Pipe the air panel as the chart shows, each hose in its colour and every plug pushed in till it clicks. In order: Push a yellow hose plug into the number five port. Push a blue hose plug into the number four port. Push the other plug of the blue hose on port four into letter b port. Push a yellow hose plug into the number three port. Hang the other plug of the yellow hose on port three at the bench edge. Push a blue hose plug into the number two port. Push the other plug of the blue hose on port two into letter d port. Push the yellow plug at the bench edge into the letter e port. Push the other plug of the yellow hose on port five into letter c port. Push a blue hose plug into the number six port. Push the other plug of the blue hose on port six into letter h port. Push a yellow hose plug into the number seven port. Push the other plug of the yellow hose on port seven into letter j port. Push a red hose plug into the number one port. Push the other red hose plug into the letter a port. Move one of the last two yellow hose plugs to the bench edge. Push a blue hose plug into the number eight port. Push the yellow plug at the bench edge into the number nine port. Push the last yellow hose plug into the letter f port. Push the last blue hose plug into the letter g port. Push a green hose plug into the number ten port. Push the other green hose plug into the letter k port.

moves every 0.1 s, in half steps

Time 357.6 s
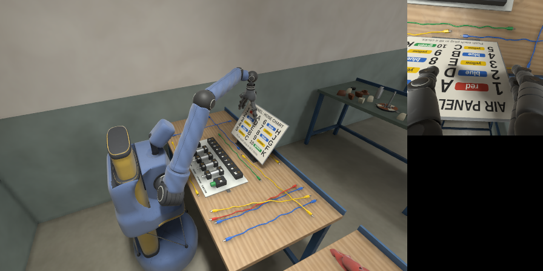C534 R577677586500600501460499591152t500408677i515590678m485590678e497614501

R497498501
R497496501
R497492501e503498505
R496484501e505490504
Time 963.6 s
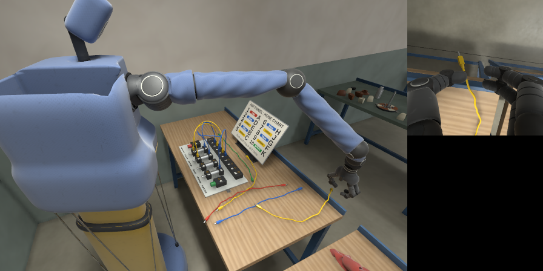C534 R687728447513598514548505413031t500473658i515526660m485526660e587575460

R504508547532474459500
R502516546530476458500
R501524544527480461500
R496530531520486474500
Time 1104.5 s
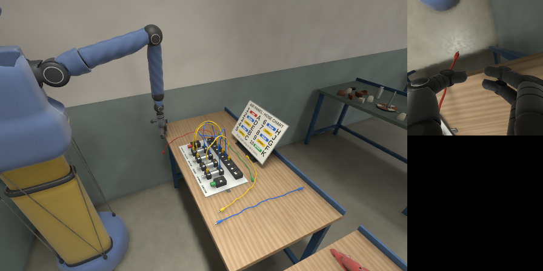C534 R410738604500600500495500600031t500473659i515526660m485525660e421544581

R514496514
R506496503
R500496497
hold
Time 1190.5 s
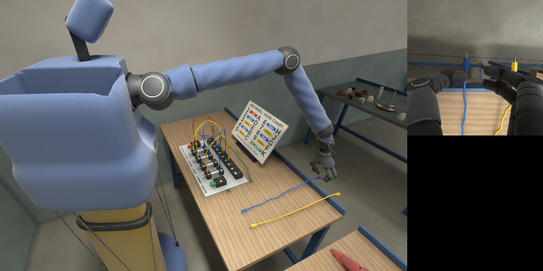C534 R675728474525597500539490408030t500473659i515526660m485526660e583556476

R499498528499498439500
R501504529498498436500
R501514529498498436500
R501522524498498445500
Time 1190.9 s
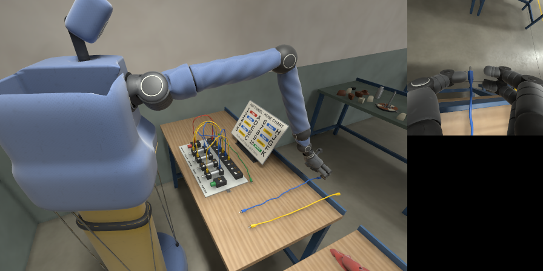C534 R677730480563578500532474409030t500473659i515526660m485526660e582556480

R499528513500500463500
R497526503499500480500
hold
hold
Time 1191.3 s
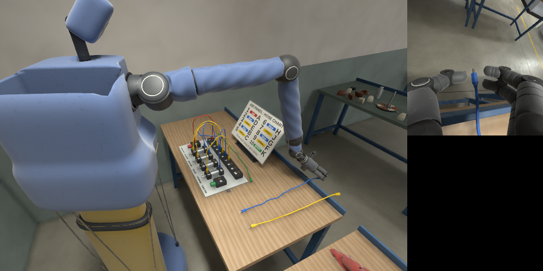C534 R677734482572570499529470409030t500473659i515526660m485526660e585564474

hold
hold
hold
hold
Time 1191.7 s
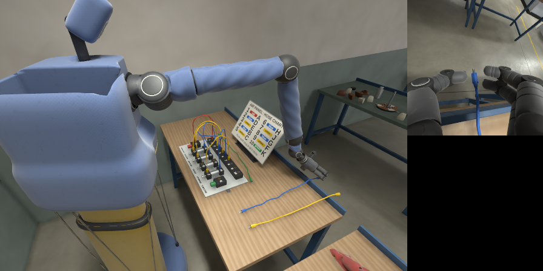C534 R677734482572570499528470409030t500473659i515526660m485526660e585564474

hold
hold
hold
R498508495
R499520493499500502500
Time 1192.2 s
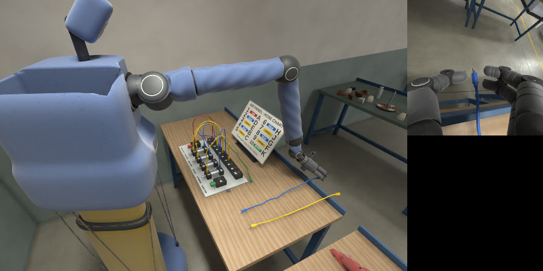C534 R677736481572570499528470409030t500473659i515526660m485526660e585565474

R498526488
R496522488498500504500
R494518489
R494510493
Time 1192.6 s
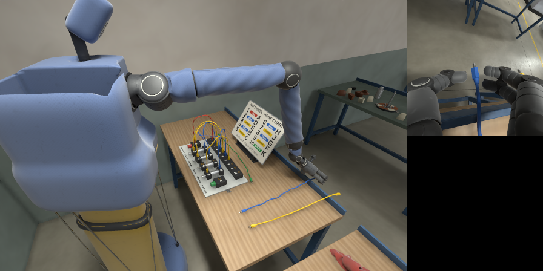C534 R677741479570571498529469409030t500473659i515526660m485526660e586570470

R495504496
hold
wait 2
Rt500505500i500495500m500495500
hold
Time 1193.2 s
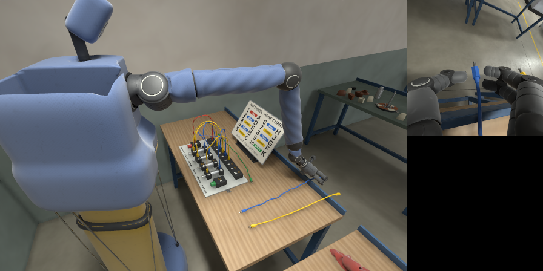C534 R677742479570571498529469409028t500474659i515525660m485525660e586571469

Ri500495500m500495500
Rt500503500i500495500m500495500
Ri500495500m500495500
Rt500503500i500495500m500495500
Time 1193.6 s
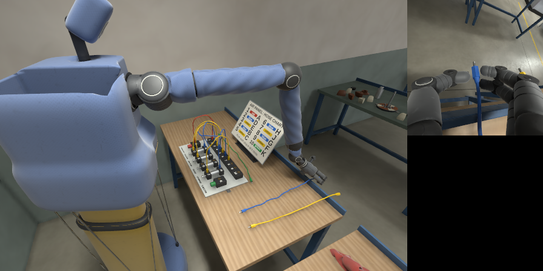C534 R676742479570571498529469409017t500479659i515518660m485518660e586571469

R498496499t500504500i500495500m500495500
Rt500504500i500496500m500495500
Rt500504500i500497500
Rt500501499i500499500m500500501
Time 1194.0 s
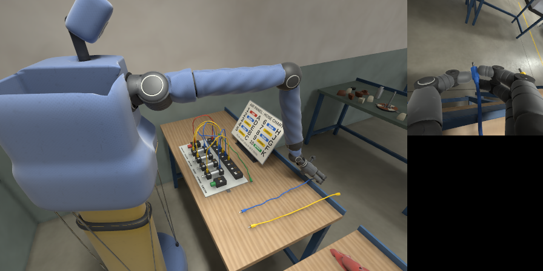C534 R677742479570571498529469409008t500483659i515514660m485513660e586571469

Rt500506495i500494496m500495497
Rt500513491i500488493m500490494
Rt500515490i500486492m500488492
Rt500513492i500487492m500494496
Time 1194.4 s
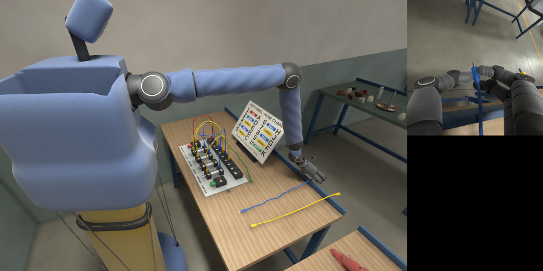C534 R677742479570571498529469409003t500485658i515514660m485507657e586571469

Rt500512493i500486494m500496499
Rt500509495i500489495m500500502
Rt500506497i500491497m500503503
Rt500504498i500492497m500503503
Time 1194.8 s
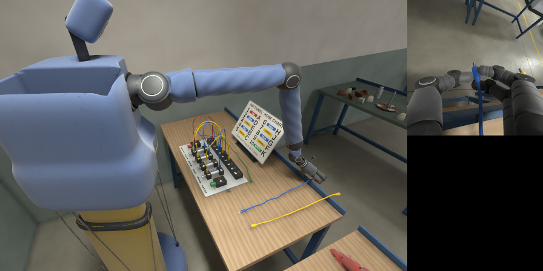C534 R677742479570571498529469409001t500486658i515514661m485504656e586571469

Ri500492498m500504503
Rt500503499i500493498
Rt500502499i500494498m500503502
hold
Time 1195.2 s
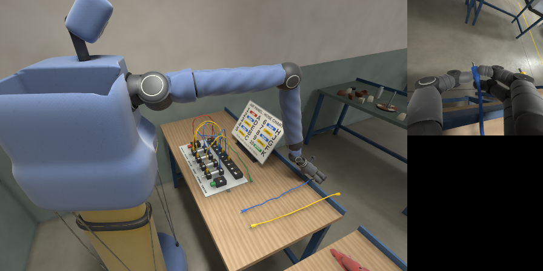C534 R677742479570571498529469409003t500485659i515514662m485507659e586571469

hold
Ri500495498
Rt500502499m500501501
hold
Ri500496498m500501500
R498486499
R500470500t500502499m500501500
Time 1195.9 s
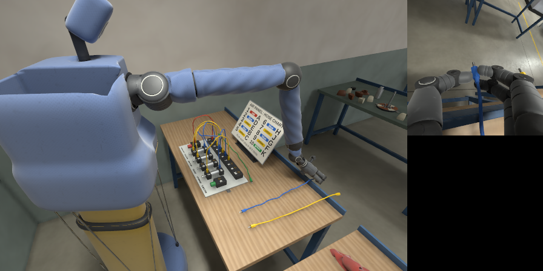C534 R677741479570571498529469409004t500485659i515513662m485509660e586570469

R500446500501502503500e491466537
R497424501501504507500
R490404498504504510500
R477390493505506515500
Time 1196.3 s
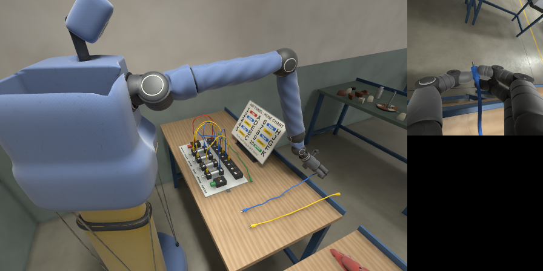C534 R676730479568573498529471409004t500484659i515513662m485509660e582556482

R462382487506508517500
R450384486507510520500
R438394483506512522500
R426404485507512525500
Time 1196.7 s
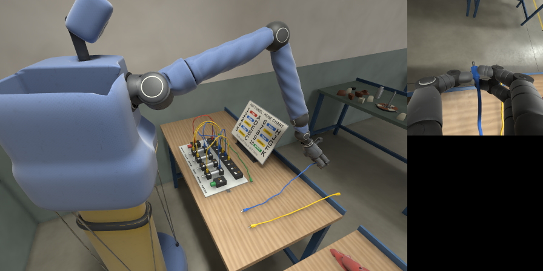C534 R666705477557582498526480406005t500484659i515513662m485510660e572532493

R416414488507512526500
R409422491507512526500
R403430495507514526500e460428508
R398440497506514528500
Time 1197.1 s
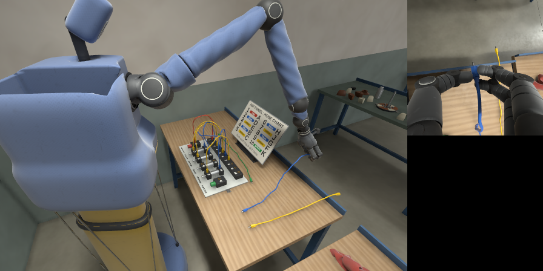C534 R648690475542591498520489403005t500484659i515513662m485510660e562512495

R395448498505514530500
R392456501505514530500
R389462502505516530500e471456491
R386470505502516531500e474464494
